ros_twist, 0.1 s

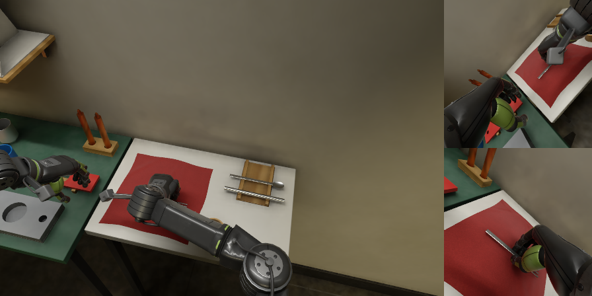R 551 150 868, 7 1 -100, 99 15 7, 6, tips 15 36 124, 21 57 126, 4 56 125, -12 53 122, -28 53 110. L 461 336 972, -1 0 -100, -97 24 1, 40, tips 15 -20 124, 21 -74 126, 4 -75 125, -12 -75 122, -28 -77 109. Base. Camera 127 -118 1666, 63 14 -76, 26 -97 3

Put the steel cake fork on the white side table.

right_twist: {linear: {x: 0.000, y: 0.000, z: 0.000}, angular: {x: 0.00, y: 0.00, z: 0.00}}
right_gripper: {position: 0.006}
right_thumb: {thumb_x: 0.000, thumb_y: -0.031, thumb_z: 0.001}
right_index: {index_x: 0.001, index_y: 0.020, index_z: 0.001}
right_middle: {middle_x: -0.001, middle_y: 0.022, middle_z: 0.006}
right_ring: {ring_x: -0.004, ring_y: 0.015, ring_z: 0.000}
right_little: {little_x: -0.001, little_y: 0.010, little_z: 0.000}
left_twist: {linear: {x: 0.000, y: 0.000, z: 0.000}, angular: {x: 0.00, y: 0.00, z: 0.00}}
left_gripper: {position: 0.040}
left_thumb: {thumb_x: 0.000, thumb_y: 0.000, thumb_z: 0.000}
left_index: {index_x: 0.000, index_y: 0.000, index_z: 0.000}
left_middle: {middle_x: 0.000, middle_y: 0.000, middle_z: 0.000}
left_ring: {ring_x: 0.000, ring_y: 0.000, ring_z: 0.000}
left_little: {little_x: 0.000, little_y: 0.000, little_z: 0.000}
cmd_vel: {linear: {x: 0.000, y: 0.000}, angular: {z: 0.00}}
